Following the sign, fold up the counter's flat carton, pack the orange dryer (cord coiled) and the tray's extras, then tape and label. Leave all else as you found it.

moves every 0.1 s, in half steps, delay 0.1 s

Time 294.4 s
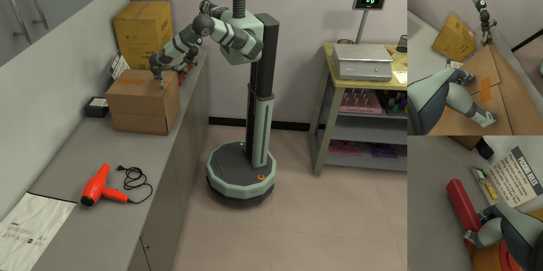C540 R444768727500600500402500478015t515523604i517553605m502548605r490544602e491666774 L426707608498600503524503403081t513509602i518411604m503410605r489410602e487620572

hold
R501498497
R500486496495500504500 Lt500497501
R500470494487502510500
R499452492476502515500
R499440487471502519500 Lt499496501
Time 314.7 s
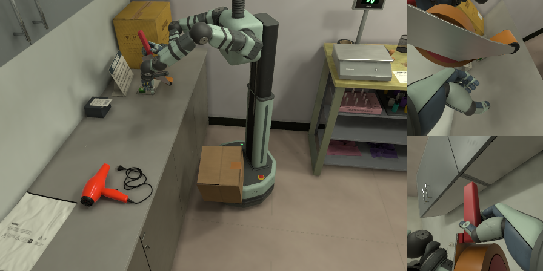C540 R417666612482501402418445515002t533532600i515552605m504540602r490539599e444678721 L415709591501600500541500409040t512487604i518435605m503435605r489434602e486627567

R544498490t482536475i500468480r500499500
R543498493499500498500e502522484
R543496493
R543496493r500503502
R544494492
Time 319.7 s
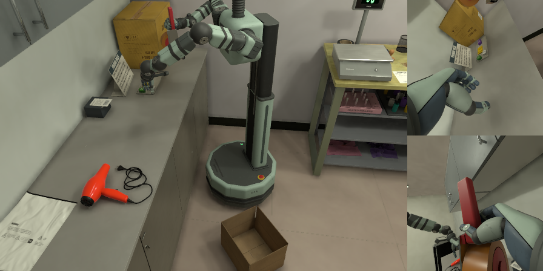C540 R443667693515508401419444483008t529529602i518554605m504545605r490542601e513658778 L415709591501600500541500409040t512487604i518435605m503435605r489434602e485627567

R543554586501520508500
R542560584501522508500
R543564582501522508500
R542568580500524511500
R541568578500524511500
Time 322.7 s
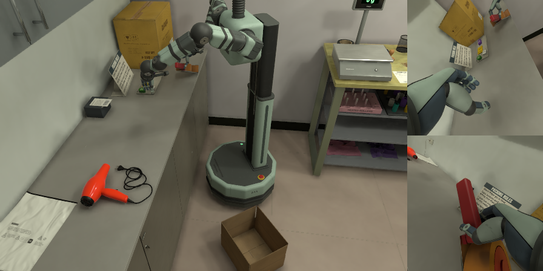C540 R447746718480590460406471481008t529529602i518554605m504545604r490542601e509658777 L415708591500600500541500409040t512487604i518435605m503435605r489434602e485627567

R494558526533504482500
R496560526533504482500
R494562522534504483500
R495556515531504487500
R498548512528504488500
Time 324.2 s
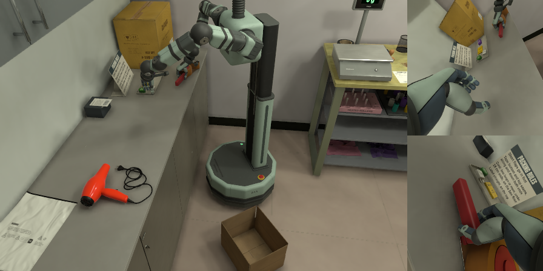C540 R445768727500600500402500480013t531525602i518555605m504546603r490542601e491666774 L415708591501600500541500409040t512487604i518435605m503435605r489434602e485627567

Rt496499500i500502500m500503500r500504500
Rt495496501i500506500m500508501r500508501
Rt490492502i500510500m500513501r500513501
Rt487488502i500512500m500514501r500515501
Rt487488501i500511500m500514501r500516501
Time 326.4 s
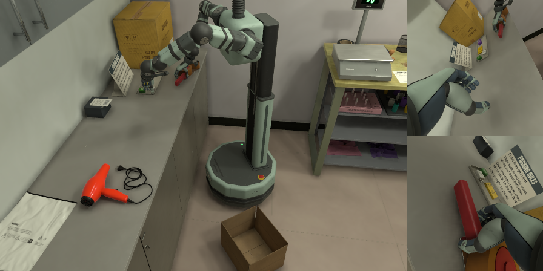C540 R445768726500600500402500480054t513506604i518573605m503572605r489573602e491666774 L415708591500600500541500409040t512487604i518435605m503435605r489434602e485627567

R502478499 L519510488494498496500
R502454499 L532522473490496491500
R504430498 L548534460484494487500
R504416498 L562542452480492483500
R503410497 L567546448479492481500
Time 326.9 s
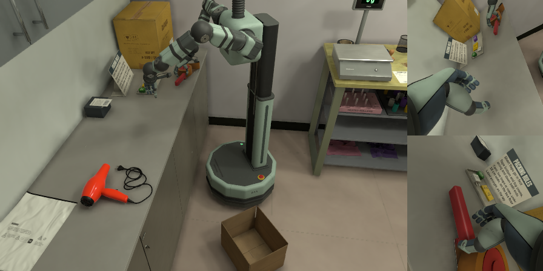C540 R444760726500600500402500480054t513506604i518573605m503572605r489573602e499663776 L421713586506600493544491410040t512487604i518435605m503435605r489434602e486625568

R502412499 L566548446479490481500
R502424499 L566548446479490481500
R502442499 L565548449479492481500
R502466499 L567548448478492479500
L563548449479492481500
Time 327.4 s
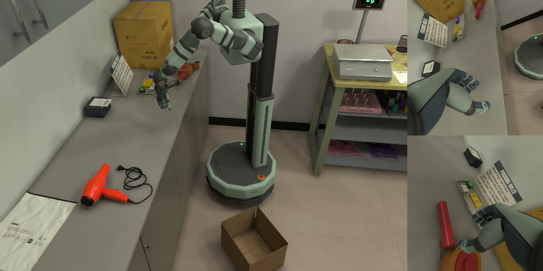C540 R444740726500600500402500480054t513506604i518573605m503572605r489573602e513658778 L438725573525594477547467418040t512487604i518435605m503435605r489434602e486623571

L555540455482492484500
L543530467486494487500
L525516481
hold
hold
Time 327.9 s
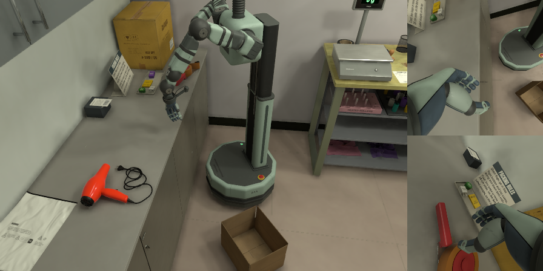C540 R444738726500600500402500480054t513506604i518573605m503572605r489573602e513658778 L451734563538586466546450427040t512487604i518435605m503435605r489434602e484625573

hold
hold
hold
L501500497
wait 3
B500500501
B500500505
B501501512
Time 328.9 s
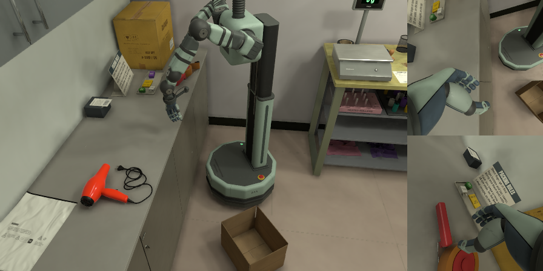C540 R444738726500600500402500480054t513506604i518573605m503572605r489573602e513658778 L451734562538586466546450426040t512487604i518435605m503435605r489434602e484625573

B502501519
B502502525
B503502530
B503502536
B504502542
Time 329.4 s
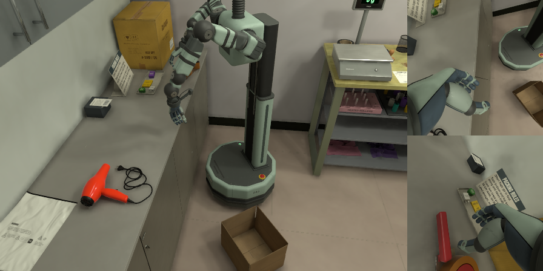C540 R439738718500600500404500473054t513506604i518573605m503572605r489573602e504658774 L457734555541586469551450430040t512487604i518435605m503435605r489434602e489625568

B504503548
B504504554
L503500497 B505504559
B505504563
B506504567
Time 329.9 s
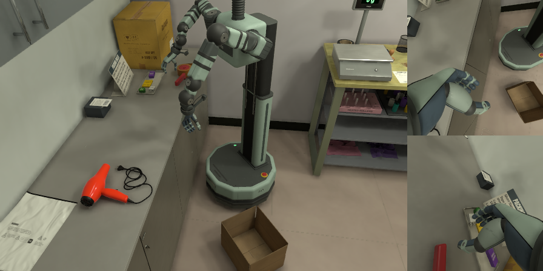C540 R428738696500600500410500456054t513506604i518573605m503572605r489573602e482658763 L475734539546586476563450440040t512487604i518435605m503435605r489434602e505625557

B506504571
B506505575
B506505579
B507505581
B507505583
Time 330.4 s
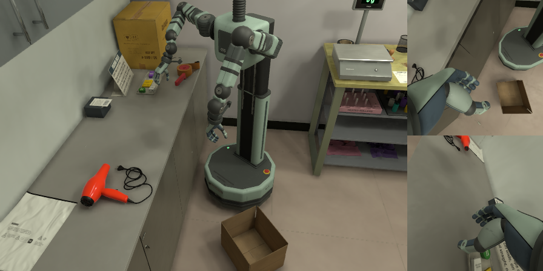C540 R420738661500600500424500434054t513506604i518573605m503572605r489573602e455658739 L506734521550586489576450459040t512487604i518435605m503435605r489434602e530625546

B507506585
B507506587
B507506589
B507506590
B507506589
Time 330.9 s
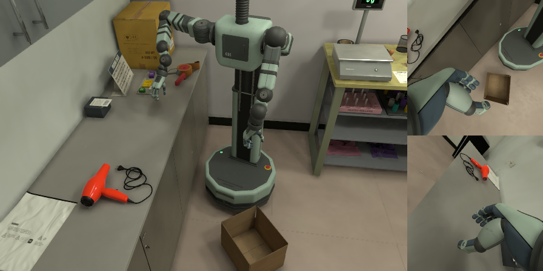C540 R422738618500600500448500414054t513506604i518573605m503572605r489573602e431658704 L547734512551586505585450484040t512487604i518435605m503435605r489434602e562625543

B507505588
B507505588
B507505587
B507506586
B507506583
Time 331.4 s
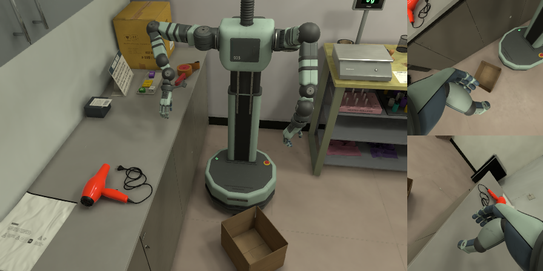C540 R438738577500600500478500402054t513506604i518573605m503572605r489573602e420658661 L591734516547586521586450512040t512487604i518435605m503435605r489434602e595625551

B507505581
B507505578
B506505574
B506504570
B505504566
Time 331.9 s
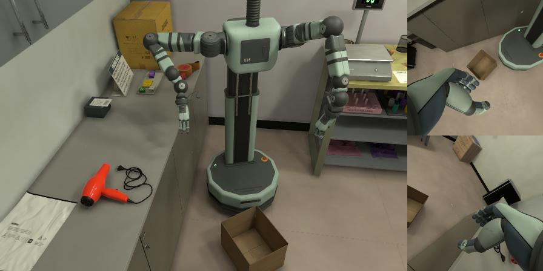C540 R464738546500600500507500400054t513506604i518573605m503572605r489573602e422658621 L627734531539586534579450536040t512487604i518435605m503435605r489434602e621625566

B505504562
B505504558
B504503552
B504503547
B503502541
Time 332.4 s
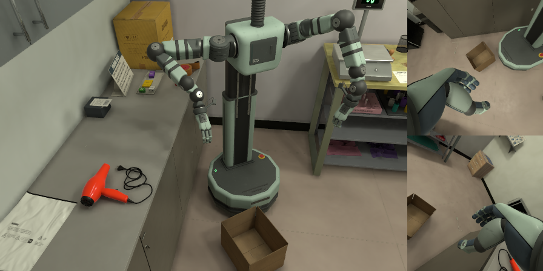C540 R488738529500600500529500404054t513506604i518573605m503572605r489573602e431658592 L651734550530586541569450553040t512487604i518435605m503435605r489434602e638625582

B503502536
B502502529
B502502523
B502501517
B501500511
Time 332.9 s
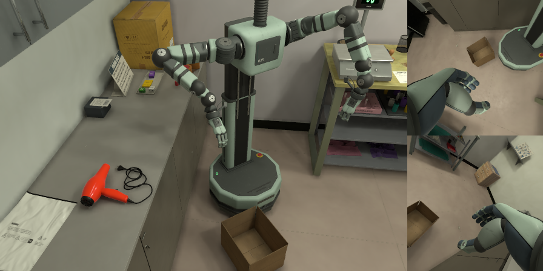C540 R503738521500600500540500408054t513506604i518573605m503572605r489573602e438658578 L662734562525586545562450561040t512487604i518435605m503435605r489434602e645625592

hold
hold
hold
hold
hold
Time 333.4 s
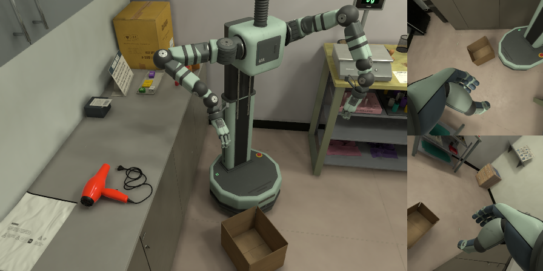C540 R505738520500600500542500409054t513506604i518573605m503572605r489573602e440658575 L664734564524586545561450562040t512487604i518435605m503435605r489434602e646625594

hold
R512514488505502491500t500497500i500503500m500504500r500504500 L483494505497494503500t500503500i500496500m500496500r500497500
R523532473511504485500t500496500i500504500 L462488507497486508500t500507500i500493500m500493500r500493500
R535548459516506476500 L443482509497478512500t500510500i500490500m500490500r500490500
R542556450521506472500 L433480506495474515500t500509500i500492500m500492500r500492500
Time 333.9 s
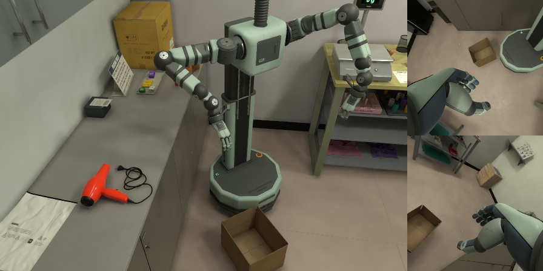C540 R508741518505600504541501409059t513504604i518575605m503575605r489575602e441659571 L660733565520587545559453565045t512489604i518431605m503432605r489431602e646623595

R544558449522506469500 L428478504494472518500r500495500
R541554452521508467500 L427476502495470519500
R535548459520508470500 L429478502496468521500
R531542465518508471500 L430480499496468521500
R526534469517508473500 L432480494497468523500
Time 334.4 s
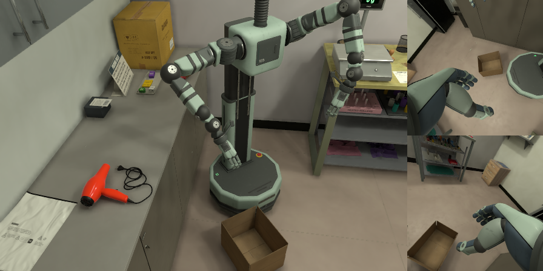C540 R519756505532592522537509407062t513502604i518577605m503576605r489577602e450665552 L641728565495590543547464581062t512498604i518424605m503424605r489423602e648618602

R521530474517508473500 L435482490499468522500
R518524475515506474500 L440484486499468522500
R513520479514506477500 L443486483499468522500
R509514485515506479500 L447490481497468525500
R506508489513506479500 L449492482497468525500
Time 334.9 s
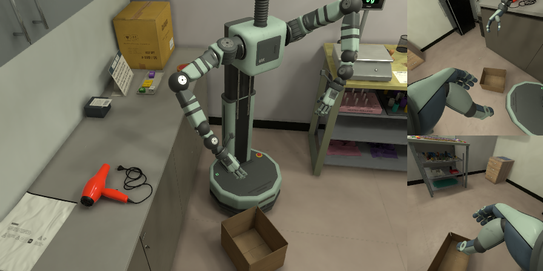C540 R526764498556576533534516407062t513502604i518577605m503576605r489577602e460672541 L621724560462586534525474593062t512498604i518424605m503424605r489423602e654619607

R501502491511506480500 L455494480499470524500
R497498493511506480500 L454496478499470524500
R493496494511504480500 L457498475499470524500
R493492494512504482500 L461500473499470524500
R492488497510504483500 L465504473497470525500
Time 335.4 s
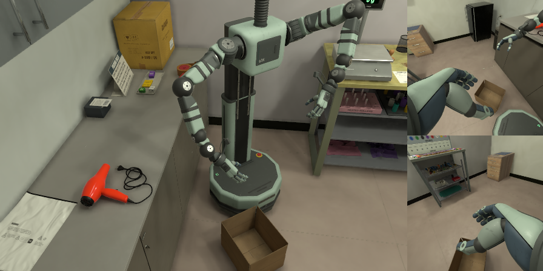C540 R526764496569562538533520408062t513502604i518577605m503576605r489577602e462675540 L610722554439576521506478597062t512498604i518424605m503424605r489423602e658625607

R488486497510504483500 L465506473497468525500
R484484498510504483500 L467508473497470525500
R483480496510504483500 L468510470498470527500
R481478497510502483500 L472516470496472528500
R481476495512502482500 L474518470496472528500
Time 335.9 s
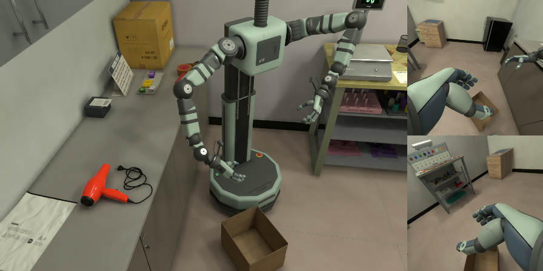C540 R523760494579547541533524409062t513502604i518577605m503576605r489577602e462678541 L600724545420560501485478596062t512498604i518424605m503424605r489423602e661637603

R479476491512502482500 L477522471496472528500
R478474490512502482500 L477524471497472529500
R477472488512502482500 L479528470495474530500
R477472486512502482500 L481530471495474530500
R476472484512502482500 L484534472495474530500
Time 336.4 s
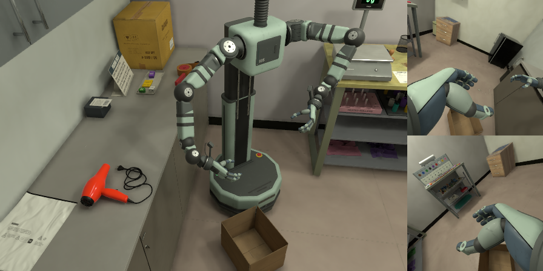C540 R517753491585529543536528411062t513502604i518577605m503576605r489577602e463683542 L593730535410538479468475591062t512498604i518424605m503424605r489423602e663656599

R477474481514500481500 L487536473495476530500
R475474478514500481500 L487542473494478533500
R477476475514500481500 L489544474494480533500
R479478476512502482500 L491540480495482528500
R484480483511502485500 L495530487494486522500
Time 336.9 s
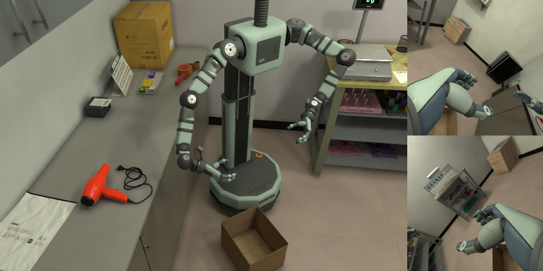C540 R510747485589509545540533415062t513502604i518577605m503576605r489577602e469696544 L590739527409511459458468585062t512498604i518424605m503424605r489423602e658680598

R491486493507500491500 L496516495497492512500
hold
L501498502
hold
hold
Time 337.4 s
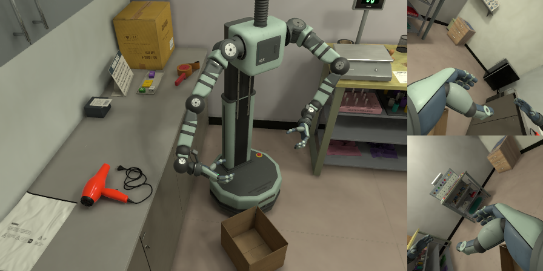C540 R508744483589500545542534416062t513502604i518577605m503576605r489577602e474700543 L589743525412501453456466583062t512498604i518424605m503424605r489423602e654689598

hold
R503496503
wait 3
L501500502
R502502504e497504499 L501504502
R502510504e497510499 L499512503
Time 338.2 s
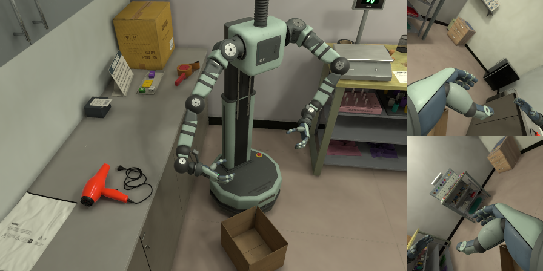C540 R508744482589500545542534416062t513502604i518577605m503576605r489577602e474700543 L589743525412501453455466583062t512498604i518424605m503424605r489423602e654689598

R500518504e502520499 L499518503e501524502
R499522503e504528498 L501524502e499530503
R502530504e504534498 L502532504e501536502
R503536503e504540498 L502538504e500540500
R502542504e506546498 L502544504e497546499
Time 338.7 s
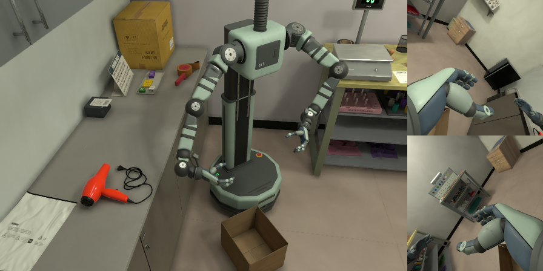C540 R508751482589500545542534416062t513502604i518577605m503576605r489577602e474705543 L589750525412501453456466583062t512498604i518424605m503424605r489423602e654695599

R502548504e512552497 L501550502e495550498
R502550504e516554496 L501552502e493552499
R501548502e514550496 L501548502e496550500
R501544502e509548496 L502546504e497548499
R502540504e502546499 L500542504e499544498
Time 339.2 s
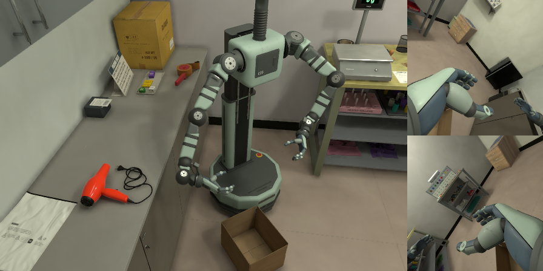C540 R508764482589500545542535416062t513502604i518577605m503576605r489577602e476718543 L589763525412501453456466583062t512498604i518424605m503424605r489423602e654708599

R502542504e502546499 L499544503e497546499
R500542504e504546498 L501542502e497546499
R502538504e502544499 L501540502e500544500
R502538504e502544499 L501540502e500544500
R502542504e504546498 L501544502e497546499
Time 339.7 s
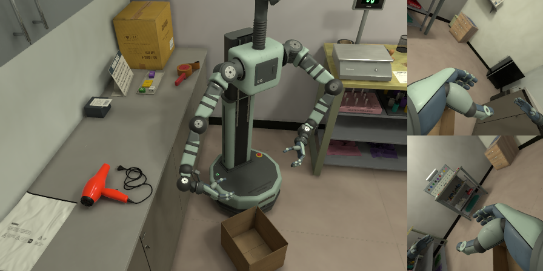C540 R508776482589500545542534416062t513502604i518577605m503576605r489577602e476729543 L589775525412501453456466583062t512498604i518424605m503424605r489423602e654719599

R502542504e502544499 L502542504e497544499
R501542502e504544498 L502542504e497544499
R501540502e504544498 L501542502e497544499
R502538504e502544499 L499542503e497544499
R502538504e500542500 L499538503e499542498
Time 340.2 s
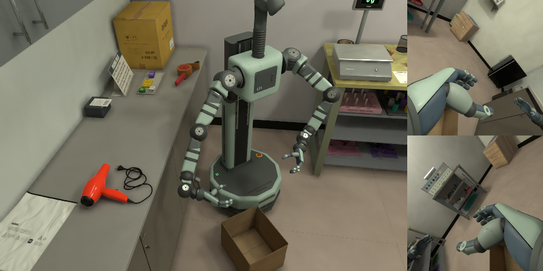C540 R508787482589500545542534416062t513502604i518577605m503576605r489577602e476741542 L589786525412501453456466583062t512498604i518424605m503424605r489423602e654731599

R500542504e504546498 L501542502e498546501
R502540504e504546498 L501542502e498546501
R502540504e502544499 L501542502e499544498
R501542502e504546498 L501542502e497544499
R501542502e502546499 L501544502e499546498
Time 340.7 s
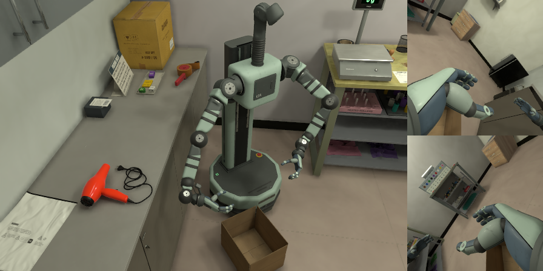C540 R508799483589500545542534416062t513502604i518577605m503576605r489577602e476752543 L589798525412501453456466583062t512498604i518424605m503424605r489423602e654742599

R502542504e502548499 L501546502e497548499
R502542504e504546498 L501544502e497546499
R502542504e504544498 L500542504e498544501
R501538502e502542499 L502540504e500542500
R501538502e502544499 L501540502e499544498
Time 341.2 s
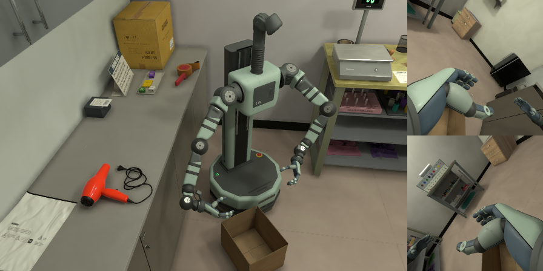C540 R508810483589500545542534416062t513502604i518577605m503576605r489577602e476764542 L589809525412501453456466583062t512498604i518424605m503424605r489423602e654754599

R501540502e502546499 L501542502e499544498
R502544504e504548498 L501546502e497548499
R502544504e504546498 L501544502e498546501
R502540504e502544499 L501540502e498544501
R501540502e502544499 L501540502e497544499
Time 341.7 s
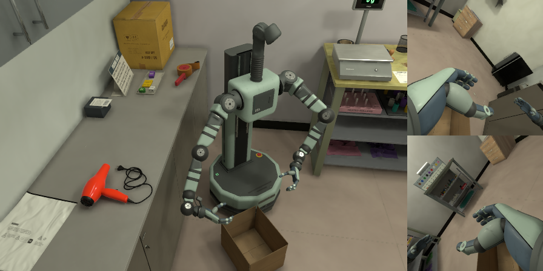C540 R508822483589500545542534416062t513502604i518577605m503576605r489577602e476776542 L589821525412501453456466583062t512498604i518424605m503424605r489423602e654766599

R499540503e502544499 L501542502e497546499
R501540502e502544499 L499542503e497544499
R501540502e502544499 L501540502e497544499
R502540504e502544499 L501542502e497544499
R502542504e504546500 L501544502e497546499
